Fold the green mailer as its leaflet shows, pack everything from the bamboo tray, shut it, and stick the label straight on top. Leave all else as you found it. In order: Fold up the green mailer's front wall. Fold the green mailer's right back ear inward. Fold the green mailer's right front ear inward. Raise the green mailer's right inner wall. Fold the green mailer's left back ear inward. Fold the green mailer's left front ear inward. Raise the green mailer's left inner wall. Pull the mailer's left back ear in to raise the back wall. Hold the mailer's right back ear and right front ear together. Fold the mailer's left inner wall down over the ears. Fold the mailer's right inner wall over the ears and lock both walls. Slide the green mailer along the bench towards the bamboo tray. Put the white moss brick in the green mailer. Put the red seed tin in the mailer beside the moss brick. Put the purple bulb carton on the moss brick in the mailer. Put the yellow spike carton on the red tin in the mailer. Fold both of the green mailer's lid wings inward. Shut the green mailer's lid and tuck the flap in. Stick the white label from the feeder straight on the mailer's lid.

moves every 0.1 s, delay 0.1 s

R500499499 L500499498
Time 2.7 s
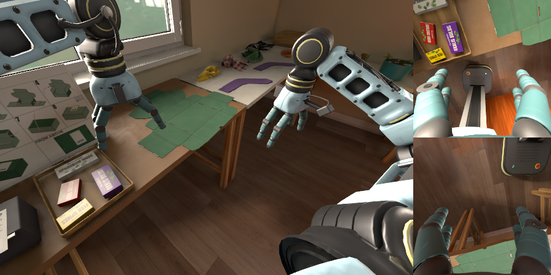C542 R555579346500600500416500445112t519434631i519566631m481566631r481434631e606557301 L457562327500600500584500555112t519566631i519434631m481434631r481566631e429520256 E467541

R500498499 L500498498
R500494499e500495500 L500494498e501496501
R499488498e500489500 L499489498e501490501
R499481498e500481500 L499482498e501483501
R499476498e500477501 L499476498e502478501
R500470499e499474502 L500470499e503475501
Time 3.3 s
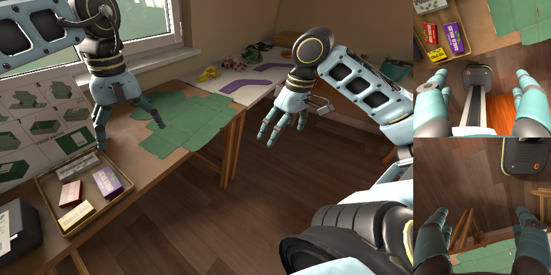C542 R555578346500600500416500445112t519434631i519566631m481566631r481434631e606555301 L457562326500600500584500555112t519566631i519434631m481434631r481566631e429519256 E467541

R500466499e498471502 L500466499e504472501
R500467499e499470502 L500468499e503471501
R500468498e499470501 L500468498e502471501
R500470498e500471500 L500470498e501472501
R500470498e500470500 L500470498e501472501
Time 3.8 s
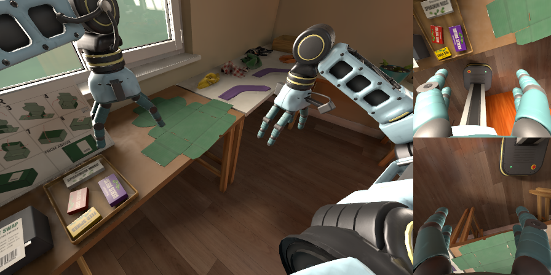C542 R555577346500600500416500445112t519434631i519566631m481566631r481434631e606555301 L457560327500600500584500555112t519566631i519434631m481434631r481566631e430519256 E467541

R500470499e500470500 L499471498e501472501
R499471499e500471500 L499472498e501473501
R499471499e499472501 L499472498e502473501
R499473498e500473501 L500473499e502474501
R500472498e500473500 L500472499e502473501
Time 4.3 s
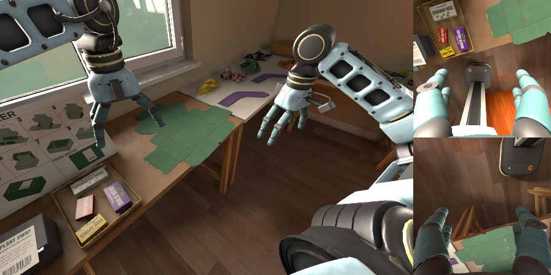C542 R554577346500600500416500445112t519434631i519566631m481566631r481434631e606555301 L457560326500600500584500555112t519566631i519434631m481434631r481566631e430519256 E467541

R500471498e500472500 L500471498e501473501
R500471498e500471500 L500471498e501473501
R500471498e500471500 L500472498e501473501
R499471499e500471500 L499471498e501472501
R500470499e500471501 L499470498e502472501
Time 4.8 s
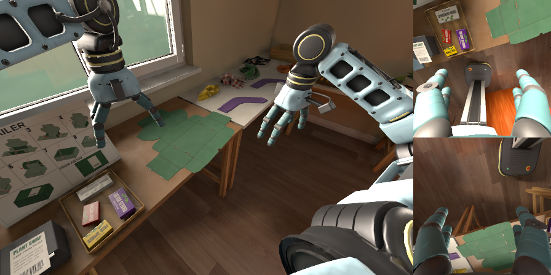C542 R555577346500600500416500445112t519434631i519566631m481566631r481434631e606556301 L457560327500600500584500555112t519566631i519434631m481434631r481566631e430520256 E467541

R500471499e500472501 L499471498e502472501
R500472498e500472500 L500472498e501473501
R499472498e500472500 L500473498e501473501
R499474498e501472499 L500475498e500474501
R499479498e501474498 L499479498e499476501
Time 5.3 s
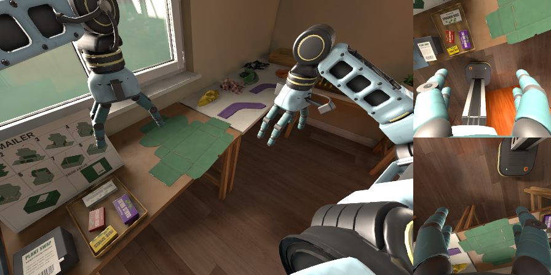C542 R554577346500600500416500445112t519434631i519566631m481566631r481434631e606556301 L457561327500600500584500555112t519566631i519434631m481434631r481566631e429520256 E467541

R500485498e501482499 L499485498e499483501
Re500490500
hold
hold
hold
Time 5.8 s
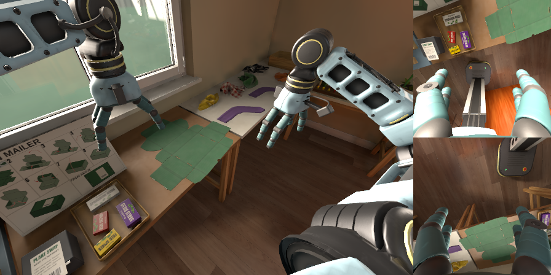C542 R555579346500600500416500445112t519434631i519566631m481566631r481434631e606557300 L457562327500600500584500555112t519566631i519434631m481434631r481566631e429520256 E467541

hold
B501499501
B502495502
B504489504
B506483506
B508477509
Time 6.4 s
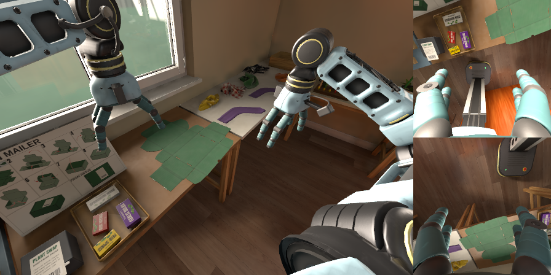C542 R555578346500600500416500445112t519434631i519566631m481566631r481434631e607557303 L457562327500600500584500555112t519566631i519434631m481434631r481566631e431520258 E467541

R501500501 B511472511
B513467512
B514463514
B516459516
B518454518
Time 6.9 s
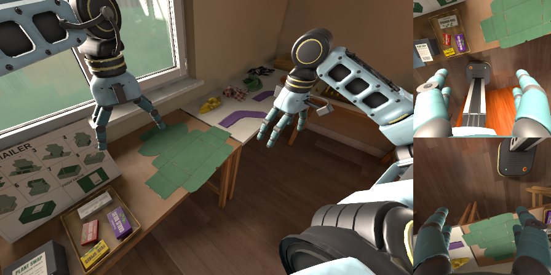C542 R555579346500600500416500445112t519434631i519566631m481566631r481434631e606557301 L457562327500600500584500555112t519566631i519434631m481434631r481566631e429520257 E467541

B519450519
B520447520
B522445521
B523442522
B523440524
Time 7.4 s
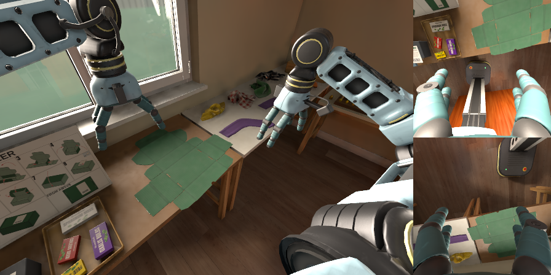C542 R555579346500600500416500445112t519434631i519566631m481566631r481434631e607557305 L457562327500600500584500555112t519566631i519434631m481434631r481566631e431520258 E467541

B524439524
B525438524
B525437524
B524437524
B524438524
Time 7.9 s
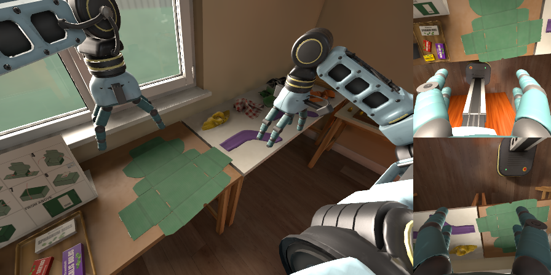C542 R554579346500600500416500445112t519434631i519566631m481566631r481434631e608557304 L456562327500600500584500555112t519566631i519434631m481434631r481566631e431520258 E467541

B524439524
B524441523
B523443522
B521446521
B520448520
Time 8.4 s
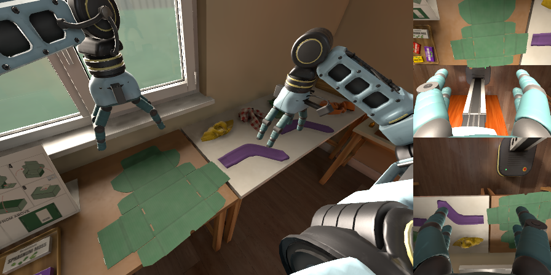C542 R554579346500600500416500445112t519434631i519566631m481566631r481434631e607557304 L456562326500600500584500555112t519566631i519434631m481434631r481566631e430520257 E467541

B519452519
L500499497 B517455517
B515460515
B514464514
B512469512
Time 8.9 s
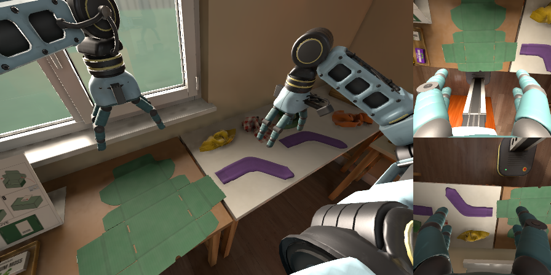C542 R554579346500600500416500445112t519434631i519566631m481566631r481434631e606557302 L456562326500600500584500555112t519566631i519434631m481434631r481566631e429520256 E467541

B510474510
B507480508
B505485506
B503491503
hold
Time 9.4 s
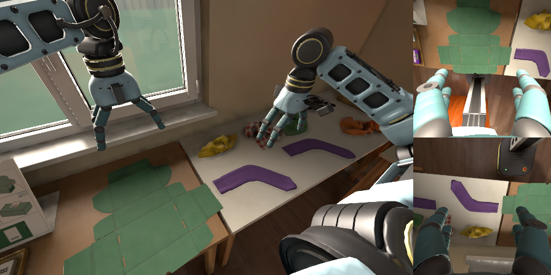C542 R554579346500600500416500445112t519434631i519566631m481566631r481434631e606557300 L456562326500600500584500555112t519566631i519434631m481434631r481566631e428520255 E467541

hold
hold
E509505
E533521
E565541
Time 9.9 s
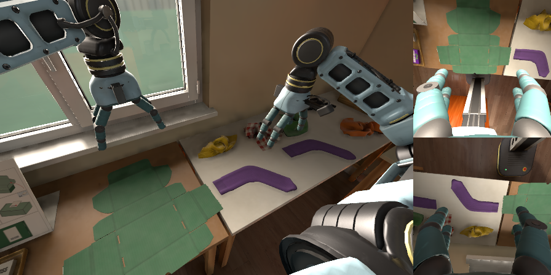C542 R556578345500600500415500447112t519434631i519566631m481566631r481434631e608557299 L458562327500600500585500553112t519566631i519434631m481434631r481566631e430520258 E468542

E594560
E606567
E598562
E570544
hold
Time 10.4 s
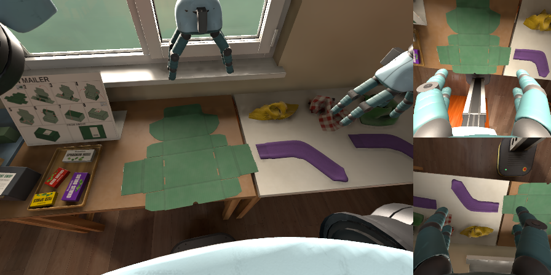C559 R602573312500600500400500490112t519434631i519566631m481566631r481434631e627551247 L507556340500600500600500510112t519566631i519434631m481434631r481566631e450514290 E495559

hold
hold
hold
hold
hold
hold
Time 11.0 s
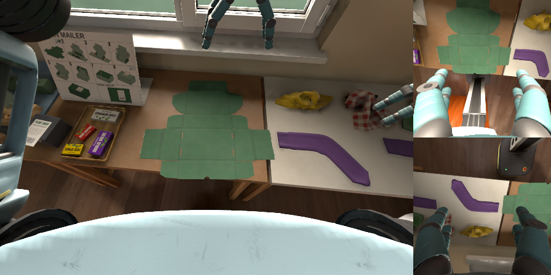C563 R609572303500600500400500500112t519434631i519566631m481566631r481434631e628550237 L516555340500600500600500501112t519566631i519434631m481434631r481566631e455514295 E500562

L500500498500500499500
L504504498499502497500
L510509496498503492500
L519516494496506486500e494508506
L529521491494507480500e491511508
L537525487493508474500e488514510
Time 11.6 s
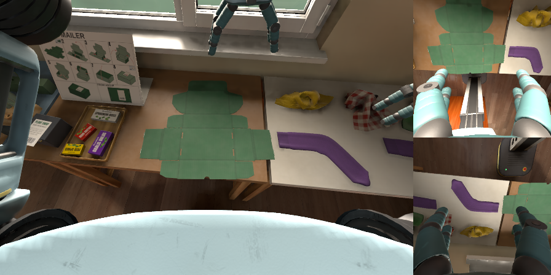C563 R609572303500600500400500500112t519434631i519566631m481566631r481434631e628550237 L522560338512599496599488495112t519566631i519434631m481434631r481566631e453516297 E500562

L545525483491507467500e484519513
L551522479490506461500e479524514
L554516477488502456500e476528515
L553509477487497452500e473532515
L548501481485490450500e470536514
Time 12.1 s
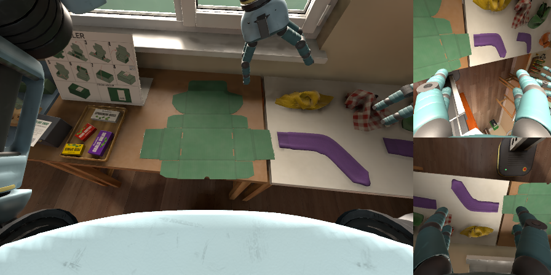C563 R609572303500600500400500500112t519434631i519566631m481566631r481434631e628550237 L544568331558579481580440494112t519566631i519434631m481434631r481566631e445524302 E500562

L540495489484482451500e468540512
L528494500482473454500e467544510
L513498513481465459500e464545506
L496508524479457466500e465548503
L477524531477452476500e463547499
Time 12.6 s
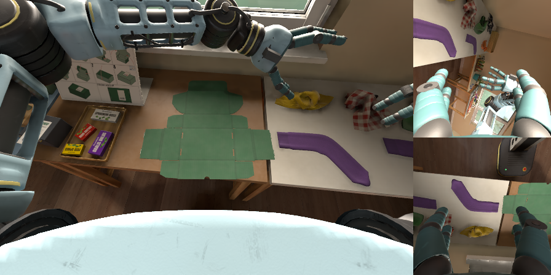C563 R609572303500600500400500500112t519434631i519566631m481566631r481434631e628550237 L556566332596526499525409532112t519566631i519434631m481434631r481566631e432540306 E500562

L460544531476449487500e465546495
L445564524474448499500e465545491
L432580511473450510500e468543488
L422591494472454520500e469541485
L415595475472461528500e472536483
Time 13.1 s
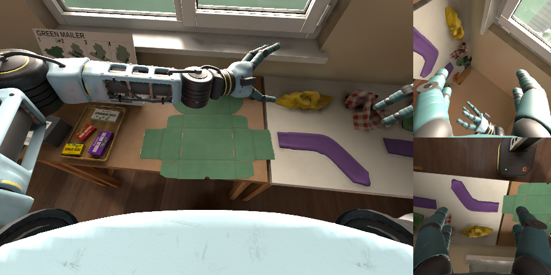C563 R609572303500600500400500500112t519434631i519566631m481566631r481434631e628550237 L532594341574537556485427567112t519566631i519434631m481434631r481566631e418558302 E500562

L411592457472468533500e473533481
L411582443472475536500e476528481
L414570435473481537500e478525481
L419555432475486536500e482520483
L427541434478491533500e485517484
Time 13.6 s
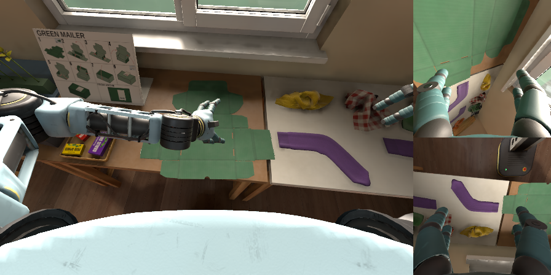C563 R609572303500600500400500500112t519434631i519566631m481566631r481434631e628550237 L500623321532579553489447584112t519566631i519434631m481434631r481566631e407570294 E500562

L437528440481495529500e488513487
L449518450484498524500e491510489
L462511462488499518500e495508492
L475506475492500512500
L487503486495500507500
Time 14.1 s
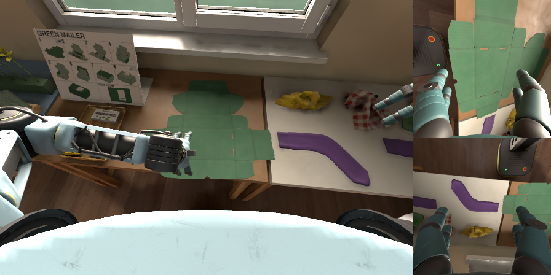C562 R610572303500600500400500500112t519434631i519566631m481566631r481434631e628550237 L480632301502594535500465594112t519566631i519434631m481434631r481566631e403574289 E500562

L494501494
hold
hold
hold
hold
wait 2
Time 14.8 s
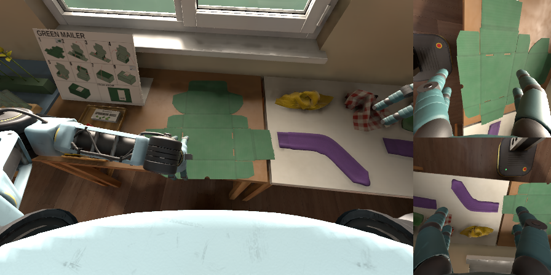C563 R610572303500600500400500500112t519434631i519566631m481566631r481434631e628550237 L479632301500594534500466594112t519566631i519434631m481434631r481566631e403574289 E500562

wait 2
R500501499500501500500
R501503498500502501500
R502507498500504502500
R503510498500507503500e499507496
R504514499500509504500e499511495
R503519499499511505500e498516496
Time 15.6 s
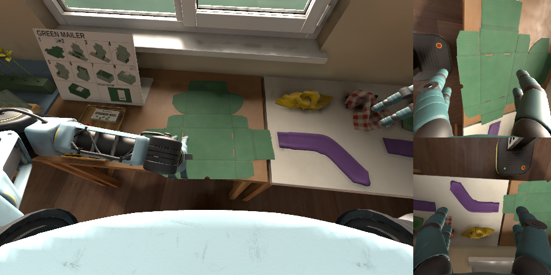C562 R611575303497600500400497506112t519434631i519566631m481566631r481434631e628552235 L479631301500594534500466594112t519566631i519434631m481434631r481566631e403574289 E500562

R502523500499511507500e498519497 L499499499
R500528501499512508500e497522497
R496533503499513509500e497524496
R491537505498513511500e496527498
R484541509498513512500e494531503
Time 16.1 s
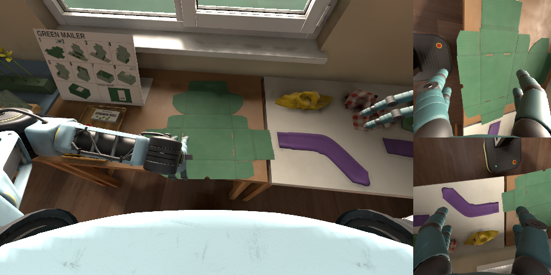C562 R610587304485599499404486523112t519434631i519566631m481566631r481434631e627561234 L479632301500594534500466594112t519566631i519434631m481434631r481566631e403574289 E500562

R476543513498511513500e492535508
R466544517498509513500e490537514
R456544521497507514500e488538520
R445541525497504514500e486537527
R435538528497502513500e483535534
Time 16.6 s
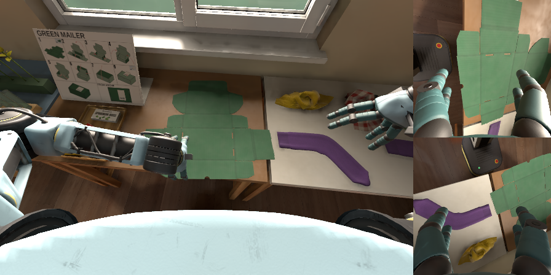C562 R597605311467594497412470536112t519434631i519566631m481566631r481434631e623575240 L479632301500594534500466594112t519566631i519434631m481434631r481566631e403574289 E500562

R426532529497499511500e481532540
R420527529498496508500e478527546
R415521527498493506500e477520550
R413515524499490503500e476512553
R414511519500489500500e476504554
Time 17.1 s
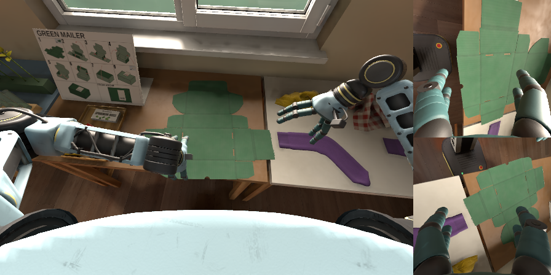C563 R565616322458590491413463533112t519434631i519566631m481566631r481434631e615585258 L479632300500594534500466594112t519566631i519434631m481434631r481566631e403574289 E500562

R418507514502488497500e476497554
R425506509503488494500e476490552
R434505506504488491500e476484549
R444506503505489489500e477479546
R455507502506490487500e478475542
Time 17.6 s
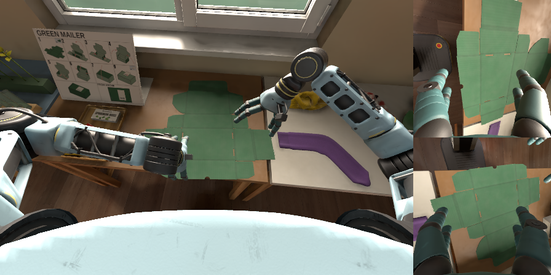C563 R536620327468594487406471517112t519434631i519566631m481566631r481434631e605581279 L479632300500594534500466594112t519566631i519434631m481434631r481566631e403574289 E500562

R465507502507491486500e480473537
R475507502507492486500e482471532
R484507503508493486500e484471527
R491507503507495487500e486474522
R496506504507496488500e488477517
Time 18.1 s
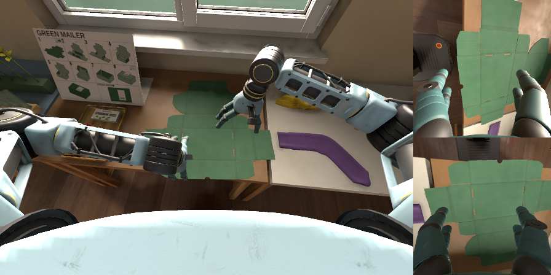C563 R526623328489599494401489504112t519434631i519566631m481566631r481434631e598570292 L479632300500594534500466594112t519566631i519434631m481434631r481566631e403574289 E500562

R499504504506497490500e491480513
R501503504505498492500e492484510
R502502502503499495500e494489507
R501501501502499497500
R501500500
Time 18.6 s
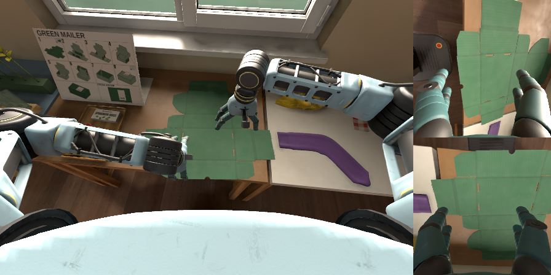C563 R526624330499600500400499501112t519434631i519566631m481566631r481434631e595564296 L479632300500594534500466594112t519566631i519434631m481434631r481566631e403574289 E500562

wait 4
R500499498
R501499498
hold
hold
R500499499
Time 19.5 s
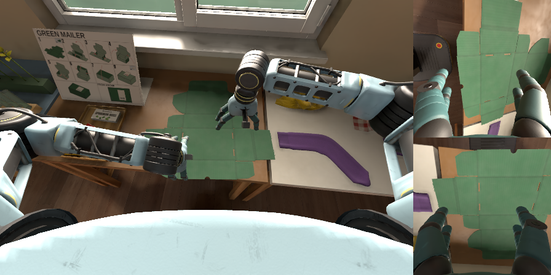C563 R527624330500600500400500500112t519434631i519566631m481566631r481434631e595564296 L479632300500594534500466594112t519566631i519434631m481434631r481566631e403574289 E500562

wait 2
R496515502t500507500i500493500m500493500r500507500 L504511495503500500500t500493500i500507500m500507500r500493500
R493531506t500512500i500488500m500488500r500512500 L508522491505500500500t500488500i500512500m500512500r500488500
R491544509t500512500 L512532487507500500500t500488500i500512500m500512500r500488500
R490548511t500511500i500489500m500489500r500511500 L513535487508500500500t500489500i500511500m500511500r500489500
R489549511t500511500i500489500m500489500r500511500 L513536486508500500500t500489500i500511500m500511500r500489500
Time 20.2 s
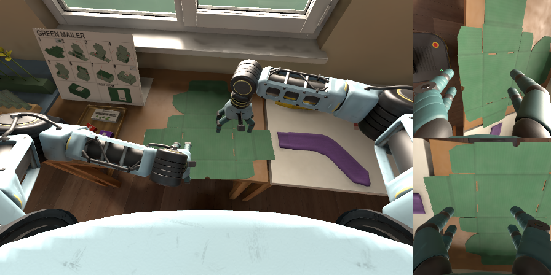C563 R524636333500600499400500500091t519447631i519554631m481554631r481446631e591569297 L482640298500592540500460592091t519553631i519446631m481446631r481554631e408580289 E500562

R489550511t500511500i500489500m500489500r500511500 L513536486508500500500t500489500i500511500m500511500r500489500
R489550510t500511500i500489500m500489500r500511500 L513535486508500499500t500489500i500511500m500511500r500489500
R490548510t500511500i500489500m500489500r500511500 L512533486508500499500t500489500i500511500m500511500r500489500
R493534507t500510500i500489500m500489500r500511500 L509524490t500490500i500511500m500511500r500489500
Rt500505500i500496500m500496500r500504500 Lt500495500i500504500m500504500r500496500
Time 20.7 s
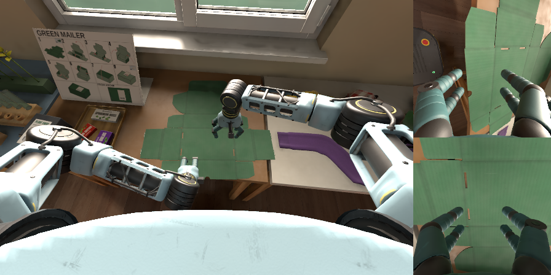C563 R520656337500600499400500500056t519465631i519537632m481537632r481463632e581577297 L487654293500587550500450587056t519535631i519463632m481463632r481537631e416589287 E500562

Rt500503500i500496500m500496500r500504500 Lt500497500i500505500m500505500r500495500
Rt500504499i500495499m500495499r500505499 Lt500497499i500505499m500505499r500495499
R499500499t500511498i500483497m500483497r500517497 Lt500488498i500518497m500518497r500482497
Rt500504499i500494499m500494499r500506499 Lt500495499i500507499m500507499r500493499
R499505499t500497500i500501500m500501500r500499500 L500506500t500502500i500498500m500498500r500502500
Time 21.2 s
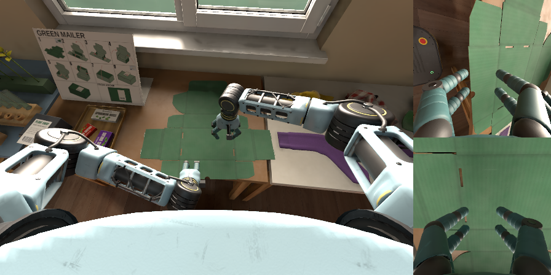C563 R520657338500600500400500500037t519473630i519526630m481526630r481474630e581578297 L487655292500587550500450587036t519526630i519474630m481474630r481526630e416590287 E500562

R500514499e494503501 L500516502
R500520499 L500524503t500505501r500506501
R500521499 L500527505
R500516499 L500522507
L500513510
